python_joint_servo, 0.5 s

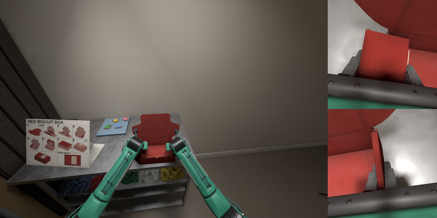R joints 22 8 -27 97 1 -82 28, 664 -129 886, 58 -1 -82, -1 -100 0, 9. L joints 28 9 -33 94 4 -83 32, 678 96 902, 58 -1 -82, -2 -100 0, 70. Torso joints 731. Base. Camera 141 -9 1545, 85 -9 -52, -11 -99 0
right.servo_j([0.391, 0.135, -0.465, 1.690, 0.012, -1.430, 0.493])
right.gripper.move(0.009)
left.servo_j([0.489, 0.151, -0.575, 1.644, 0.069, -1.448, 0.562])
left.gripper.move(0.070)
torso.move(0.731)
base.move(0.000, 0.000, 0.000)

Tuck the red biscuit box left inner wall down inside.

right.servo_j([0.376, 0.144, -0.468, 1.684, 0.006, -1.391, 0.493])
right.gripper.move(0.008)
left.servo_j([0.508, 0.120, -0.571, 1.623, 0.080, -1.481, 0.572])
left.gripper.move(0.107)
